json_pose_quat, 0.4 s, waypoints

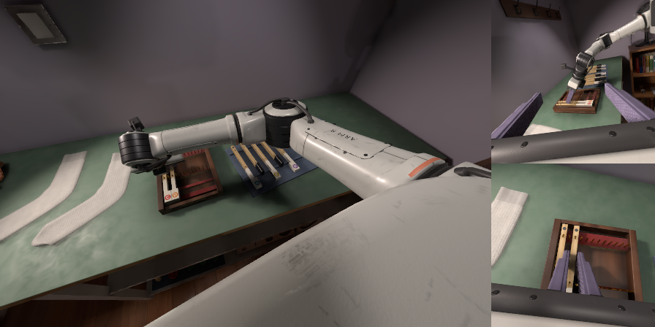R 590 35 51, 57 -6 -82, -10 -99 0, 16. L 420 336 261, 30 -95 -12, -95 -28 -13, 128. Base. Head -27 50. Camera 139 -35 498, 57 -29 -77, -45 -89 0
{"right": {"position": [0.590, 0.035, 0.051], "rotation": [0.017, 0.953, -0.049, 0.298], "gripper": 0.016}, "left": {"position": [0.420, 0.336, 0.261], "rotation": [0.355, 0.573, -0.483, 0.560], "gripper": 0.128}, "base": [0.000, 0.000, 0.000], "head": [-0.471, 0.873]}

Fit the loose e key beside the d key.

{"right": {"position": [0.588, 0.027, 0.089], "rotation": [0.016, 0.953, -0.047, 0.298]}, "head": [-0.470, 0.873]}
